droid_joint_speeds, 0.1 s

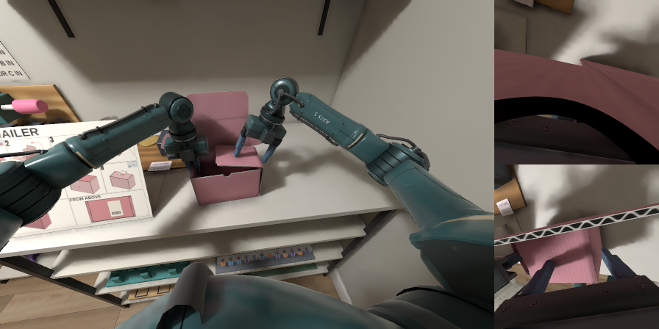R joints 68 39 -53 94 -93 95 -127, 504 -145 966, 4 38 -92, -7 -92 -39, 89. L joints 82 13 -77 73 80 -99 54, 525 38 925, 0 0 -100, -7 -100 0, 9. Torso joints 355. Base. Head -15 41. Camera 110 -22 1291, 72 -20 -66, -27 -96 0

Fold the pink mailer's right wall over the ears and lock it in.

[0.18, -0.19, -0.22, -0.07, -0.19, 0.23, 0.16, 0.31, 0.00, 0.00, 0.00, 0.00, 0.00, 0.00, 0.00, 1.00, 0.000, 0.000, 0.000, 0.00, 0.00, 0.00]
